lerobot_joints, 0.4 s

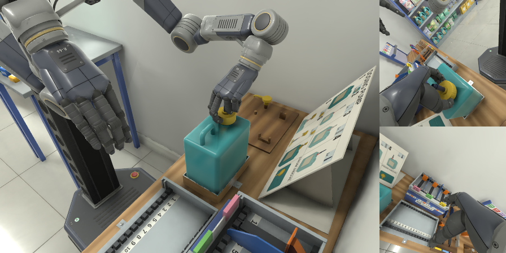R joints -24 52 21 106 -22 -115 -11, 517 -153 397, 0 0 -100, 100 0 0, 96, tips 15 -12 123, 21 106 124, 4 106 125, -13 107 122, -28 104 102. L joints 24 52 -30 59 63 -107 -88, 533 180 219, 1 0 -100, 20 98 0, 46, tips 21 -15 124, 23 -77 125, 6 -75 125, -11 -43 56, -22 -42 51. Torso joints 692. Base. Camera 878 -307 694, -53 53 -66, 74 67 -5
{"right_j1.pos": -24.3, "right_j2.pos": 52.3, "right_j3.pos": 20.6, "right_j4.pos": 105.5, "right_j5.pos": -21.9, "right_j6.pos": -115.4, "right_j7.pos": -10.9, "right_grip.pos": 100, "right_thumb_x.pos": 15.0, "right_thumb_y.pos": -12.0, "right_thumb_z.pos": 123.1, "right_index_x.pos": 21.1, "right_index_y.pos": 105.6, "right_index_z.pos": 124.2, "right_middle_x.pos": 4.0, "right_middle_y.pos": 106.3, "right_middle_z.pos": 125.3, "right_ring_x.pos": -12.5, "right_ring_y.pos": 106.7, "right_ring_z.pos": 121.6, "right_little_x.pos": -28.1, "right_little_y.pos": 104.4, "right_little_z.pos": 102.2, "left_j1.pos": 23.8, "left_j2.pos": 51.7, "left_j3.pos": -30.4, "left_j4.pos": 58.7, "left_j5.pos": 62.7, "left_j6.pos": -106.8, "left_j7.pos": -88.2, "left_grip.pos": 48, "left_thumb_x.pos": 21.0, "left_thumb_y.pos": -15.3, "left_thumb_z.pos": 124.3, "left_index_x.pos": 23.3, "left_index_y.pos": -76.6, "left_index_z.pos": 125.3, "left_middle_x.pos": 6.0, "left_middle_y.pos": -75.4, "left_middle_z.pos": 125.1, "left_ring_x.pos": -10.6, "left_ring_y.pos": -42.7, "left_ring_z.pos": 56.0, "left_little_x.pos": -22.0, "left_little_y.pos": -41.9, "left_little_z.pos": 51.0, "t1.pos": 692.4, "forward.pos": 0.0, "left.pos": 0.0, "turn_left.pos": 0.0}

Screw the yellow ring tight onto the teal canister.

{"right_j1.pos": -24.2, "right_j2.pos": 52.3, "right_j3.pos": 20.6, "right_j4.pos": 105.6, "right_j5.pos": -21.9, "right_j6.pos": -115.4, "right_j7.pos": -10.9, "right_grip.pos": 100, "right_thumb_x.pos": 14.9, "right_thumb_y.pos": -12.0, "right_thumb_z.pos": 123.1, "right_index_x.pos": 21.1, "right_index_y.pos": 105.6, "right_index_z.pos": 124.3, "right_middle_x.pos": 3.9, "right_middle_y.pos": 106.3, "right_middle_z.pos": 125.3, "right_ring_x.pos": -12.6, "right_ring_y.pos": 106.7, "right_ring_z.pos": 121.6, "right_little_x.pos": -28.2, "right_little_y.pos": 104.3, "right_little_z.pos": 102.2, "left_j1.pos": 23.6, "left_j2.pos": 51.8, "left_j3.pos": -30.1, "left_j4.pos": 58.6, "left_j5.pos": 62.4, "left_j6.pos": -107.1, "left_j7.pos": -88.5, "left_grip.pos": 32, "left_thumb_x.pos": 10.6, "left_thumb_y.pos": -41.7, "left_thumb_z.pos": 118.3, "left_index_x.pos": 22.3, "left_index_y.pos": -61.6, "left_index_z.pos": 122.3, "left_middle_x.pos": 6.5, "left_middle_y.pos": -63.5, "left_middle_z.pos": 121.9, "left_ring_x.pos": -10.8, "left_ring_y.pos": -42.9, "left_ring_z.pos": 55.6, "left_little_x.pos": -21.3, "left_little_y.pos": -41.0, "left_little_z.pos": 51.8, "t1.pos": 692.4, "forward.pos": 0.0, "left.pos": 0.1, "turn_left.pos": 0.0}
